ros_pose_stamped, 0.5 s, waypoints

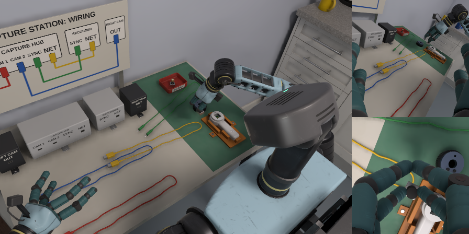R 501 -217 115, 36 6 -93, 39 -92 9, 0, tips 19 -4 130, 19 9 130, -19 16 131, -19 -12 131. L 372 333 246, 51 -86 -7, -78 -49 39, 112, tips 19 66 131, 19 -66 131, -19 -66 131, -19 66 131. Base. Camera -46 394 897, 50 -47 -73, -61 -79 8
right_pose: {position: {x: 0.5015, y: -0.2168, z: 0.1148}, orientation: {x: 0.961, y: 0.202, z: 0.187, w: 0.007}}
right_gripper: {position: 0.0000}
right_thumb: {thumb_x: 0.0186, thumb_y: -0.0045, thumb_z: 0.1303}
right_index: {index_x: 0.0186, index_y: 0.0086, index_z: 0.1303}
right_middle: {middle_x: -0.0186, middle_y: 0.0160, middle_z: 0.1307}
right_ring: {ring_x: -0.0186, ring_y: -0.0123, ring_z: 0.1306}
left_pose: {position: {x: 0.3722, y: 0.3330, z: 0.2457}, orientation: {x: 0.694, y: -0.230, z: 0.513, w: 0.449}}
left_gripper: {position: 0.1117}
left_thumb: {thumb_x: 0.0186, thumb_y: 0.0661, thumb_z: 0.1310}
left_index: {index_x: 0.0186, index_y: -0.0661, index_z: 0.1310}
left_middle: {middle_x: -0.0186, middle_y: -0.0661, middle_z: 0.1310}
left_ring: {ring_x: -0.0186, ring_y: 0.0662, ring_z: 0.1310}
base: {forward: 0.0000, left: 0.0000, turn_left: 0.000}

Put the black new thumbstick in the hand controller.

right_pose: {position: {x: 0.4694, y: -0.2915, z: 0.0972}, orientation: {x: 0.960, y: 0.232, z: 0.158, w: 0.014}}
right_gripper: {position: 0.0001}
right_thumb: {thumb_x: 0.0186, thumb_y: -0.0013, thumb_z: 0.1294}
right_index: {index_x: 0.0186, index_y: 0.0051, index_z: 0.1288}
right_middle: {middle_x: -0.0186, middle_y: 0.0121, middle_z: 0.1296}
right_ring: {ring_x: -0.0186, ring_y: -0.0082, ring_z: 0.1292}
left_pose: {position: {x: 0.3722, y: 0.3326, z: 0.2458}, orientation: {x: 0.694, y: -0.230, z: 0.514, w: 0.448}}
base: {forward: 0.0002, left: 0.0001, turn_left: 0.000}
